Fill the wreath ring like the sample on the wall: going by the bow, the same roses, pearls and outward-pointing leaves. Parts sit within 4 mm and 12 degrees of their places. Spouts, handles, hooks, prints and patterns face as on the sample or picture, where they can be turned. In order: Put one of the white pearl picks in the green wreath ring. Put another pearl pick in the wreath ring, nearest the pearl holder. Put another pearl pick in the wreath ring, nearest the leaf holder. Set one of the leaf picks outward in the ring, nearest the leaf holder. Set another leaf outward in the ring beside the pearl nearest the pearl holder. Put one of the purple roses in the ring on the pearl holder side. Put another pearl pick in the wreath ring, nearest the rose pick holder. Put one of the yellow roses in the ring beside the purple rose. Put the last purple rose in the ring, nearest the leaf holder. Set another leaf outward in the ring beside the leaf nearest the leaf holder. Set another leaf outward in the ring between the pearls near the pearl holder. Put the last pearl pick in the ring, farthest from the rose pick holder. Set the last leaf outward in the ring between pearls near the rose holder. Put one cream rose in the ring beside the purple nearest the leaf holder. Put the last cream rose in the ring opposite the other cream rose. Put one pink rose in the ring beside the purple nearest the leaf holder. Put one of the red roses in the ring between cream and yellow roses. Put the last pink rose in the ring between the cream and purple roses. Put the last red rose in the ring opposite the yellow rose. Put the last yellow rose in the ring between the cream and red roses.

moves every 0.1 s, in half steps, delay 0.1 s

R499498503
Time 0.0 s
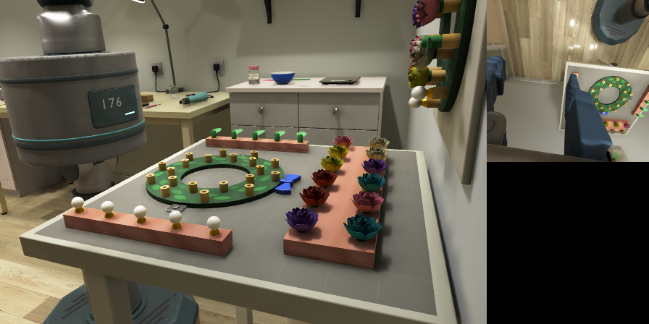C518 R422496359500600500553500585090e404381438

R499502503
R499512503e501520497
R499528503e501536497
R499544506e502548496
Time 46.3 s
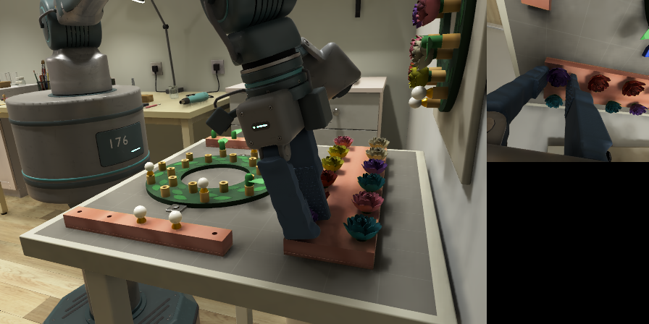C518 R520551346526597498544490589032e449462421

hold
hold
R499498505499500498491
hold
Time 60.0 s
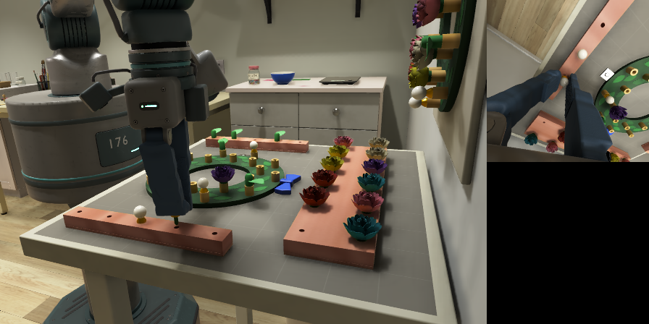C518 R481545350500600500504500600014e437437424

R548470569500488500500
R563486585500484500500
R569492593500482500500
R570496595502482500500
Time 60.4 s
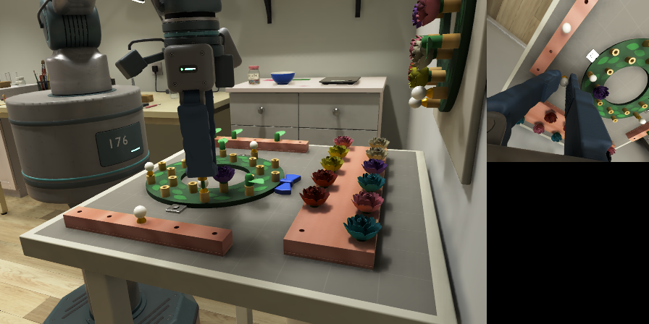C518 R491541364500600500494500600014e442429433

R569496594500484500500
R565502590500484500500
R561504583500484500500
R550510567502488498500
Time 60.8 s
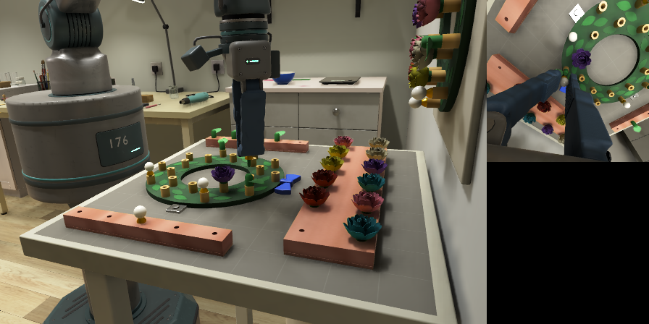C518 R505541383500600499482501598014e449426442

R535516550502492498500
R520516529500494498500
R509512514
R501504506
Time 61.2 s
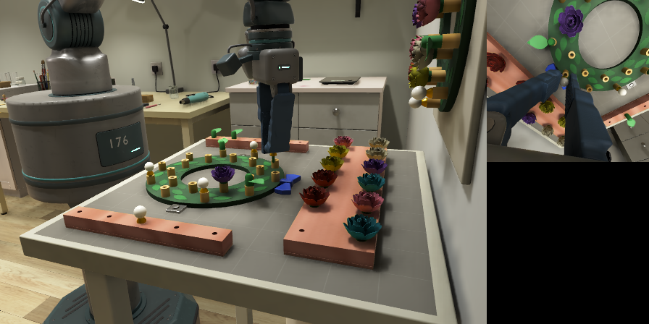C518 R512544392500600500476500597014e453427445

hold
hold
hold
R500506500
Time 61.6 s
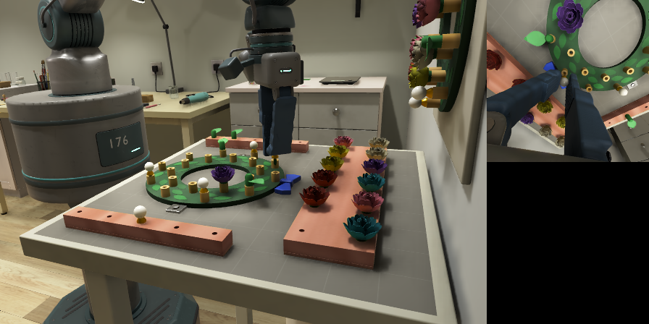C518 R512545392500600500476500597014e453427445

R500514500
R498520500
R498518501500500500500
R498516501
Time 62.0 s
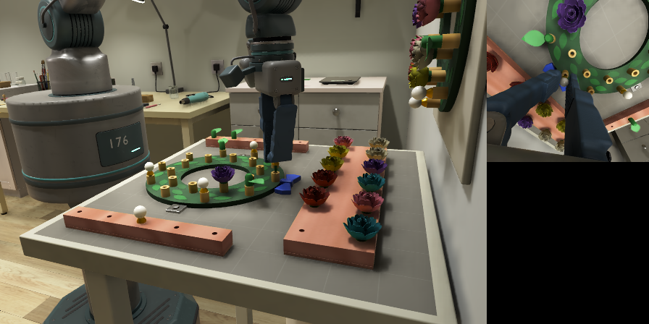C518 R512549392500600500476500597014e454429444

R500516502
R500518502
R500522502
R499514504
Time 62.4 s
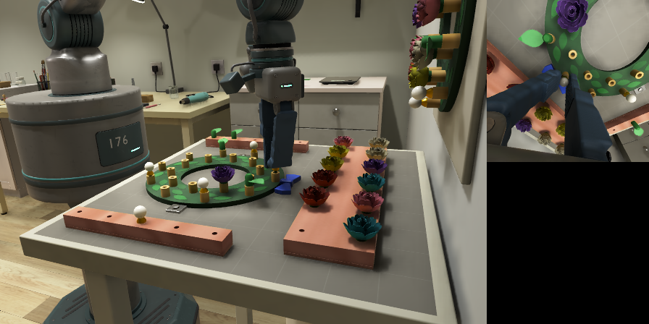C518 R512550391501600499476501597014e455430444

R496506507
hold
hold
R499496504500500500500
hold
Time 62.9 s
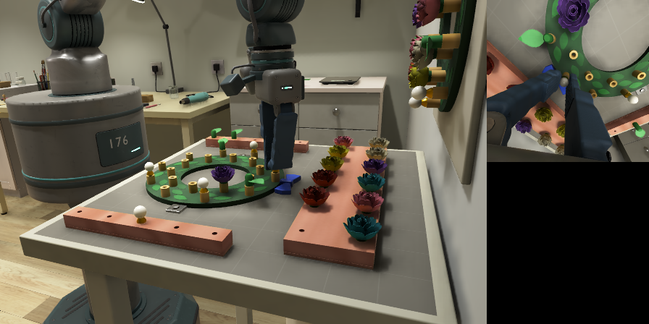C518 R512551391500600499476501597014e454430444

hold
hold
R500496502
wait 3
R499496504500500500510
R499496504500500500509
hold
hold
